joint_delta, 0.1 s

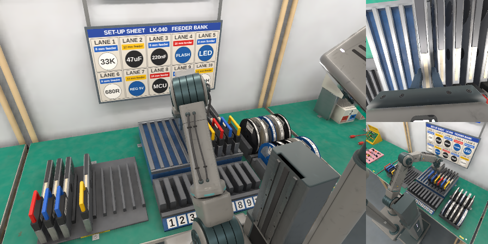R joints 89 37 -20 85 15 57 -19, -64 -575 133, -1 -6 -100, -100 6 0, 22. Torso joints 492. Base. Camera 283 298 827, -30 -76 -58, -94 35 3

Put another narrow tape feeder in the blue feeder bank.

R500514502512503480497478 B500500500
